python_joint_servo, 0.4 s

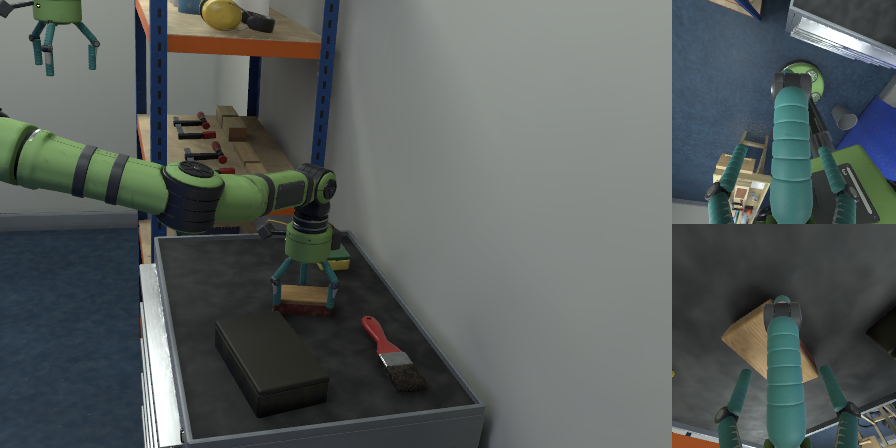R joints 64 61 -66 56 -101 84 -127, 497 -523 986, -1 0 -100, -86 -51 0, 99. L joints 131 11 -98 81 -50 97 -110, 413 -10 1336, 0 0 -100, 0 -100 0, 102. Torso joints 860. Camera -514 -1052 1618, 83 39 -38, 46 -88 10
right.servo_j([1.109, 1.062, -1.155, 0.983, -1.755, 1.462, -2.222])
right.gripper.move(0.099)
left.servo_j([2.289, 0.185, -1.702, 1.417, -0.876, 1.691, -1.915])
left.gripper.move(0.102)
torso.move(0.860)

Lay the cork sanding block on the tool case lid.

right.servo_j([1.086, 1.047, -1.159, 0.959, -1.754, 1.429, -2.232])
left.servo_j([2.288, 0.185, -1.703, 1.416, -0.876, 1.691, -1.916])
